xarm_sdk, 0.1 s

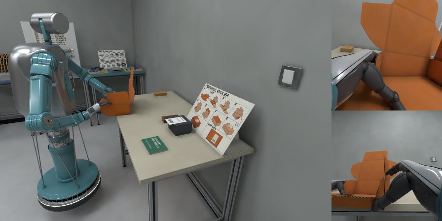R 343 -85 857, 70 64 -32, 62 -31 72, 96, tips 15 -13 123, 20 96 127, 4 106 125. L 519 103 808, 15 -86 -48, -95 0 -30, 96, tips 16 36 107, 22 -99 125, 4 -78 125. Base. Camera 309 -1383 1366, 33 86 -40, 93 -36 1
right.set_servo_cartesian([342.9, -85.0, 857.3, 114.1, -37.6, 117.4])
right.set_gripper_position(850)
right.move_thumb(15.4, -13.0, 122.6)
right.move_index(20.5, 95.9, 126.7)
right.move_middle(4.2, 106.4, 124.8)
left.set_servo_cartesian([519.1, 103.3, 808.0, -148.0, -55.4, -117.2])
left.set_gripper_position(850)
left.move_thumb(15.8, 35.6, 106.6)
left.move_index(22.1, -99.3, 124.6)
left.move_middle(3.8, -78.2, 125.0)
base.move(0.0, 0.0, 0.0)

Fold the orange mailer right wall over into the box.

right.set_servo_cartesian([343.5, -84.6, 856.9, 114.2, -37.5, 117.4])
right.move_thumb(15.3, -12.8, 122.6)
right.move_index(20.5, 96.2, 125.6)
right.move_middle(4.2, 106.2, 125.6)
left.set_servo_cartesian([517.9, 103.6, 801.4, -145.7, -54.4, -119.2])
left.set_gripper_position(794)
left.move_thumb(1.8, 32.9, 107.1)
left.move_index(21.1, -88.3, 125.6)
left.move_middle(3.8, -70.2, 125.0)
base.move(0.1, 0.0, 0.0)
